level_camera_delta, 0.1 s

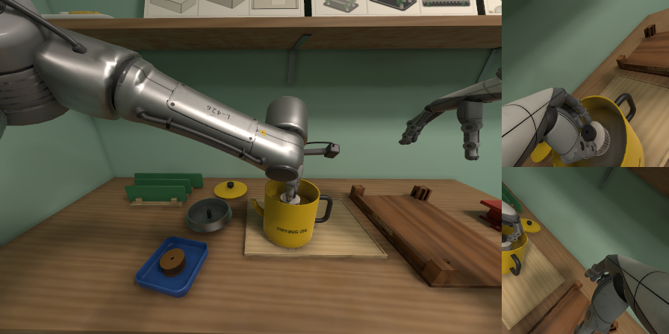R 433 118 381, 0 100 0, -24 0 97, 104, tips 9 -10 133, 25 112 135, 7 113 135, -11 113 131. L 114 259 404, 1 100 -1, -32 -1 -95, 33, tips 15 -26 134, 26 -75 135, 6 -75 136, -11 -43 71. Base. Head -14 24. Camera 409, 0 41 91, 100 0 0

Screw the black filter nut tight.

R501500500 L501500499502477501501t500501500i500501501m500500500r500500500 E499501
